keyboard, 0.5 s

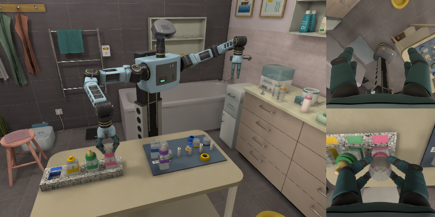R -274 612 841, 0 100 0, 97 1 25, 30, tips 19 -24 130, 19 23 130, -19 22 131, -19 -24 131. L 504 388 1403, 0 100 0, -30 0 -95, 112, tips 19 66 131, 19 -66 131, -19 -66 131, -19 66 131. Base. Camera 757, 0 42 91, 100 0 0

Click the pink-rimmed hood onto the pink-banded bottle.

R> r21 s1 z17 thumb 0 -9 0 index 0 12 0 middle 0 11 0 ring 0 -10 0
